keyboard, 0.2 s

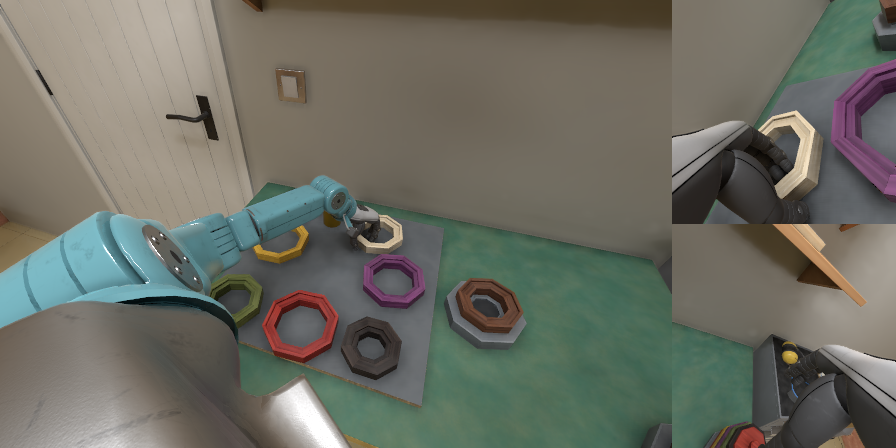R 444 97 136, 0 100 0, 80 0 60, 96, tips 15 -12 123, 21 106 124, 4 106 125. L 74 584 595, 0 100 0, -78 0 -63, 37, tips 15 -20 125, 21 -73 126, 4 -72 125. Base. Camera 618, 0 66 75, 100 0 0

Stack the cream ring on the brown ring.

L> x20 thumb 0 -10 0 index 0 9 0 middle 0 9 1
